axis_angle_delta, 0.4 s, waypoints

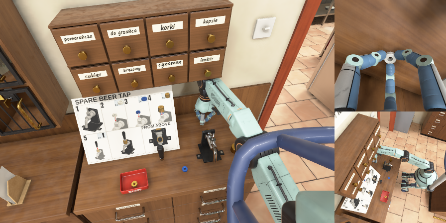R 659 -16 16, 0 0 -100, 15 99 0, 19, tips 0 -17 146, 15 9 146, -16 9 146. Base. Camera 66 345 746, 69 -20 -69, -33 -94 -6

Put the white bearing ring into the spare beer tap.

position: -2.7 -9.5 1.2; gripper: 0.5; thumb: 0.0 0.3 -0.1; index: -0.4 -0.2 -0.1; middle: 0.4 -0.2 -0.1
base: 0.0 0.0 0.0
